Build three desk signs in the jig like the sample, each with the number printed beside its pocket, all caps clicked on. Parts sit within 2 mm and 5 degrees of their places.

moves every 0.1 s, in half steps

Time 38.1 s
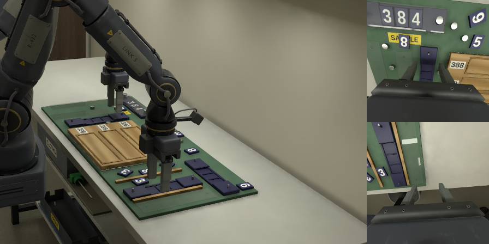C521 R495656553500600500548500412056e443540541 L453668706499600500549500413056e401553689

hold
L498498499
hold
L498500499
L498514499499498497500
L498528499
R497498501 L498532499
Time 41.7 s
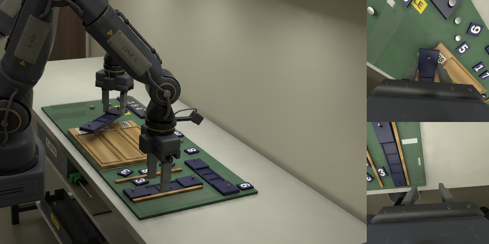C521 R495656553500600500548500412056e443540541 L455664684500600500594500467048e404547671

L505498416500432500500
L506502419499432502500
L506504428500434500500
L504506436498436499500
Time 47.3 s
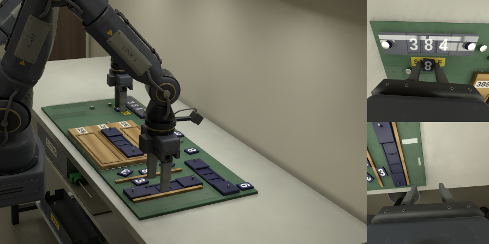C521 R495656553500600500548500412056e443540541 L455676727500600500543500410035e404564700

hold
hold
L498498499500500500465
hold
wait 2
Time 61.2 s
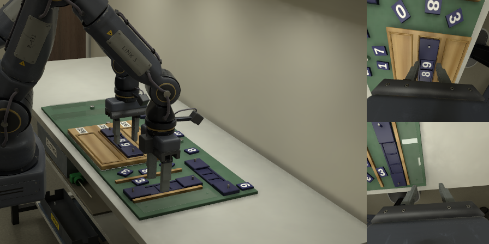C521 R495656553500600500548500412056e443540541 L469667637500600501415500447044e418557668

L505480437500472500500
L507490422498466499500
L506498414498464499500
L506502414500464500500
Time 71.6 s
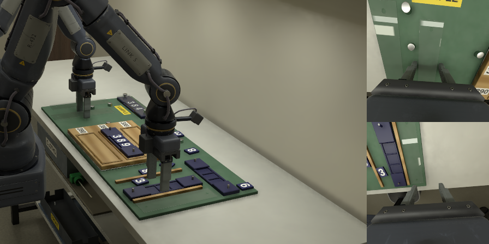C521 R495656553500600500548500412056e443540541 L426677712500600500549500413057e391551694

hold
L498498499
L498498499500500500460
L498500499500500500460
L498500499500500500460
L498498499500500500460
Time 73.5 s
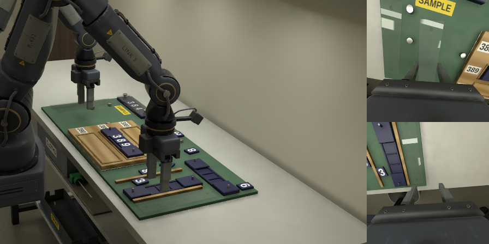C521 R495656553500600500548500412056e443540541 L430667706500600500565500424048e388545686

L553470404500440500500
L556480403498442499500
L558486400498440499500
L556490403500440500500
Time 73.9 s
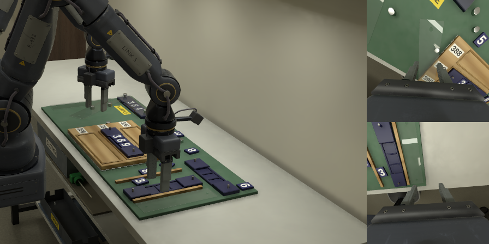C521 R495656553500600500548500412056e443540541 L442662686500600500591500458048e395542673

L556494403500442500500
L556498403498442499500
L554502402498442499500
L553504404501440498500
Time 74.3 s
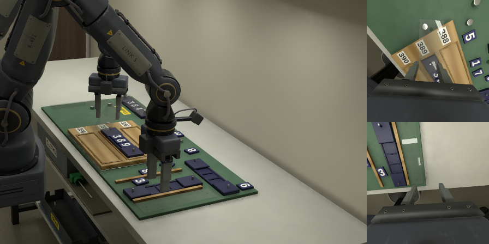C521 R495656553500600500548500412056e443540541 L453662665499600500600501498048e404543657

L553506408501440498500
L545508422498442499500
L532510442498448499500
L521512462500456500500
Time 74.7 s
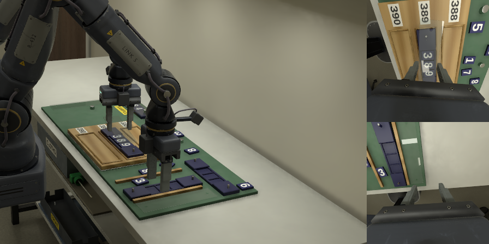C521 R495656553500600500548500412056e443540541 L463664649500600500592500538048e410547642

L509508480501474498500
L501502494
hold
hold
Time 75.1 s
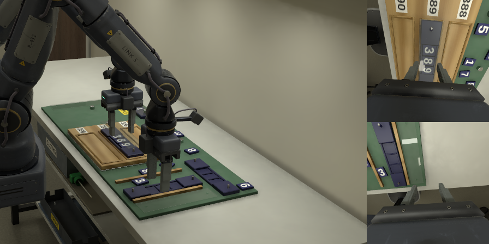C521 R495656553500600500548500412056e443540541 L465665646500600500587500549048e411549638

hold
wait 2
L498498503
hold
hold
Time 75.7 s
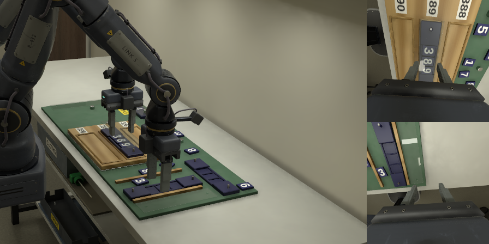C521 R495656553500600500548500412056e443540541 L465665647500600500587500549048e411549639

hold
L497506501
L497516501
L497518501
L497512501
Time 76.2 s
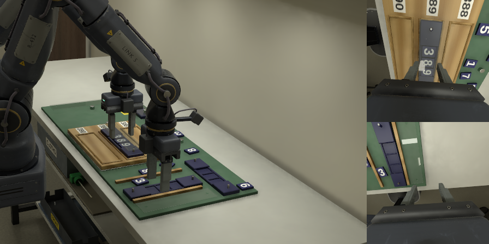C521 R495656553500600500548500412056e443540541 L465667647500600500587500549048e413550638

L496510500
L497512501
L497510501
L499506502
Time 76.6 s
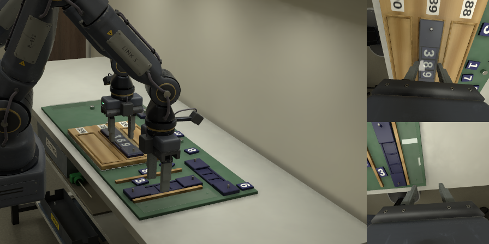C521 R495656553500600500548500412056e443540541 L464670647500600500587500549048e414551639

L497502501
hold
hold
L497500501500500500510
L497500501500500500509
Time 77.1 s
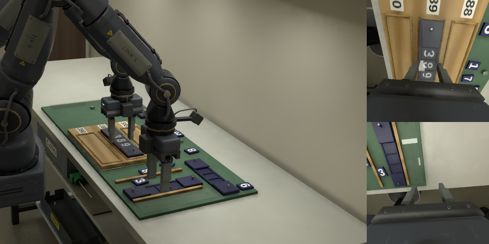C521 R495656553500600500548500412056e443540541 L464670647500600500587500549048e415551639

hold
hold
L498492499
L498480499
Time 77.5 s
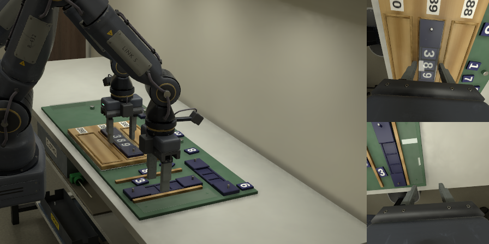C521 R495656553500600500548500412056e443540541 L464670647500600500587500549057e414551639

L495472513500500500468
L487474536
L477482563
L471488580
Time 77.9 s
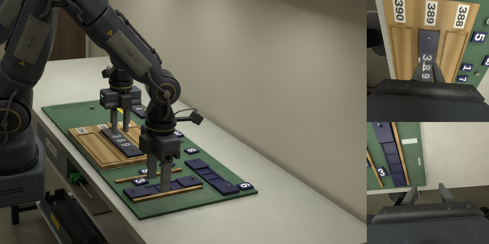C521 R495656553500600500548500412056e443540541 L462665653500600500587500549025e411548643

L467494592
L466498591
L466502591
L467504592
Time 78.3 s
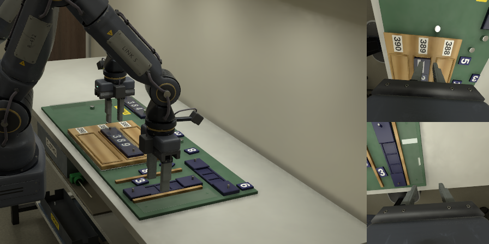C521 R495656553500600500548500412056e443540541 L456665672500600500587500549025e409546654

L468508587
L471510582
L475512566
L483512548
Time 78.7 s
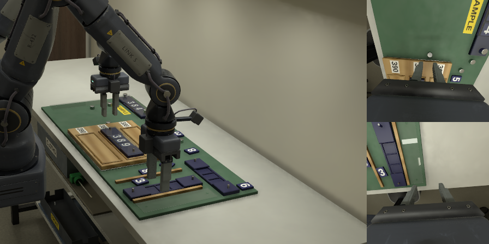C521 R495656553500600500548500412056e443540541 L450667688500600500587500549025e408547664

L490508526
L494504510
hold
hold
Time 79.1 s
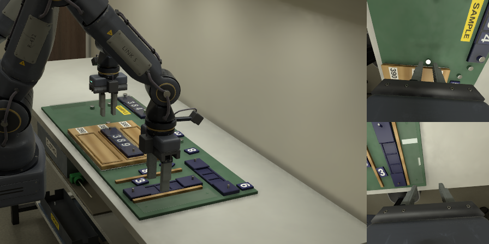C521 R495656553500600500548500412056e443540541 L449668692500600500587500549025e408548667

hold
L500514500
L501528498
L501534498
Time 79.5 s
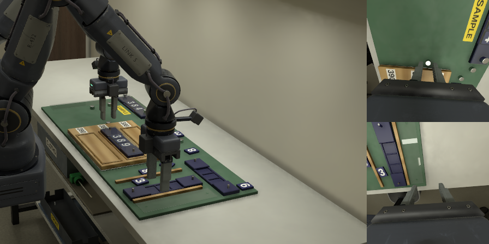C521 R495656553500600500548500412056e443540541 L449672691500600500587500549025e410549667

L501528498498498499500
L499520502
L499512502500500500500
L498504499
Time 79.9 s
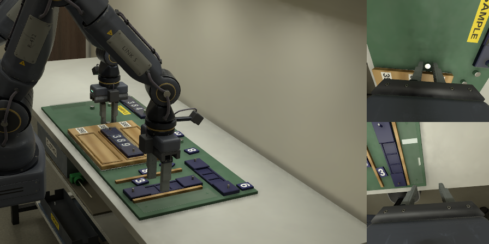C521 R495656553500600500548500412056e443540541 L450676692500600500587501549025e413552668

L498500499
hold
hold
L497500501500500500475
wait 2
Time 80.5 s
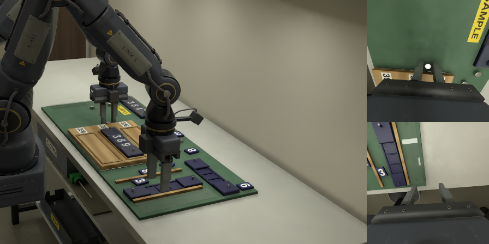C521 R495656553500600500548500412056e443540541 L449676692500600500587501549016e413552668

L498498499
hold
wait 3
L497488501
L498472499
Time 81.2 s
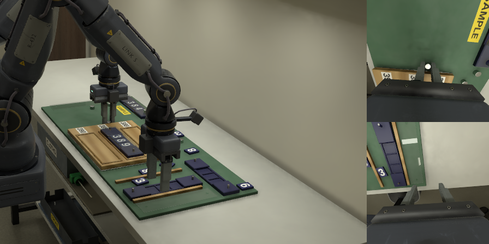C521 R495656553500600500548500412056e443540541 L449676691500600500587501549015e413552668

L501452489
L503438474
L508438445
L511448419
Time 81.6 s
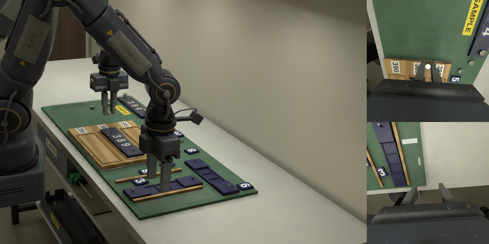C521 R495656553500600500548500412056e443540541 L451664686500600500587500549015e406545662

L512468408500500500500
L514484414
L511498431
L505504455
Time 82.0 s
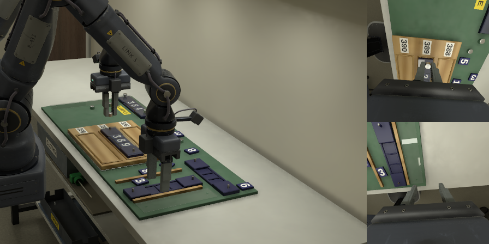C521 R495656553500600500548500412056e443540541 L454660669500600500587500549015e404543652

L502504476
hold
hold
hold
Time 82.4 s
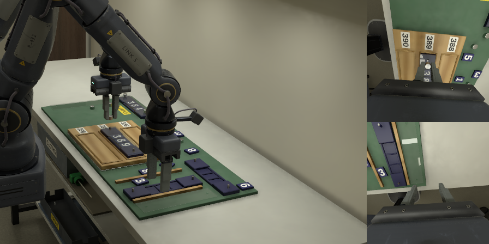C521 R495656553500600500548500412056e443540541 L454661665500600500587500549015e405543650

L497514501
L497530501
L497530501
L497522501
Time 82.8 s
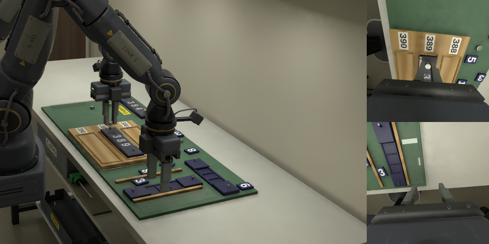C521 R495656553500600500548500412056e443540541 L454666665500600500587500549015e408545650

L497514501
L497512501
L497510501
L498510499
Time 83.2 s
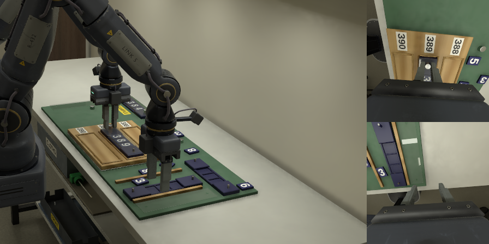C521 R495656553500600500548500412056e443540541 L454668666500600500587500549015e410547651

L498508499
L498510499
L497508501
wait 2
L497502501
L497498501500500500510
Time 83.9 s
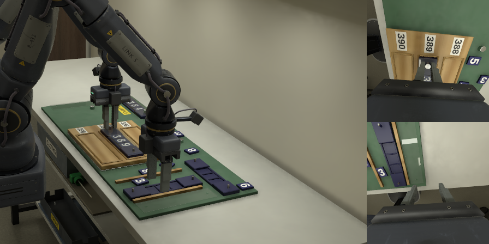C521 R495656553500600500548500412056e443540541 L454669665500600500587500549015e410547651

L497496501500500500509
hold
hold
hold
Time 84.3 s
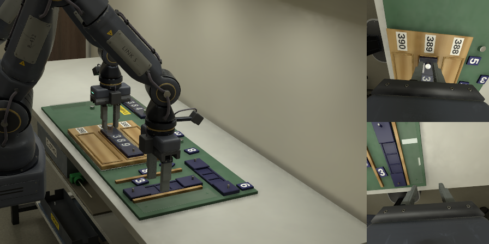C521 R495656553500600500548500412056e443540541 L454668665500600500587500549024e410547650

L500486500
L504474500
L528472499
L556482499
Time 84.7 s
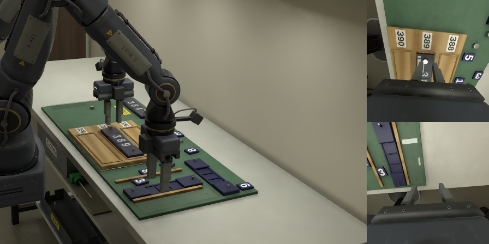C521 R495656553500600500548500412056e443540541 L458664665500600500587500549024e408546650

L583490498
L598496500e552544501
L606500499
L610502499
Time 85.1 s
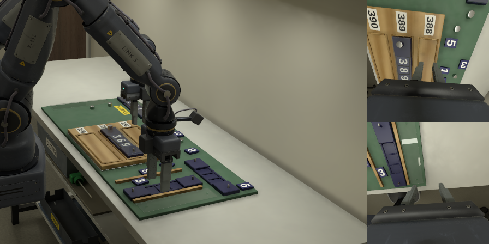C521 R495656553500600500548500412056e443540541 L479663665499600500587501549024e418554649

L607504497
L606508499
L599510498
L588512498
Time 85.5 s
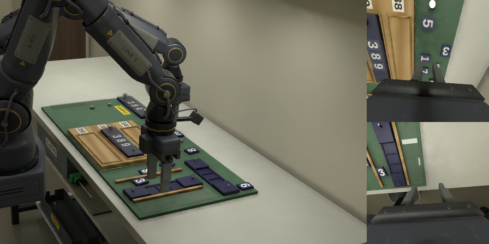C521 R495656553500600500548500412056e443540541 L500665665499600500587501549024e431569650

L564514499
L538516501
L518510501
hold
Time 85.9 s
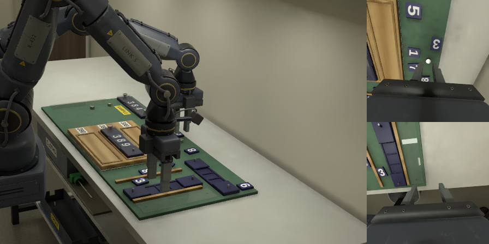C521 R495656553500600500548500412056e443540541 L508668664499600500587501549024e436580651

L500498500
hold
hold
L497514501
L499528502
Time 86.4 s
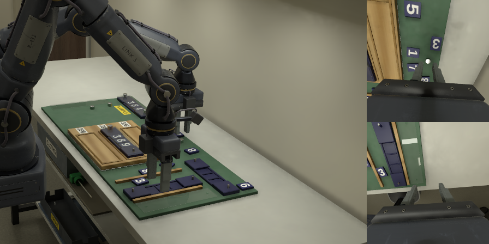C521 R495656553500600500548500412056e443540540 L508670664500600500587500549024e437581651

L498534503
L499528502
L497520501
L497512501
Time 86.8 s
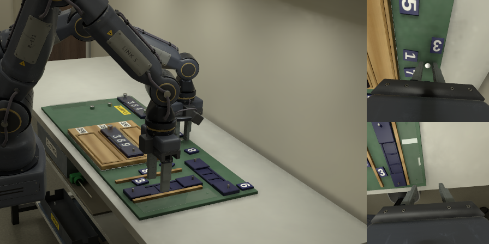C521 R495656553500600500548500412056e443540541 L508676665500600500587500549024e438584651

L497504501
hold
hold
hold
L497498501501500498476
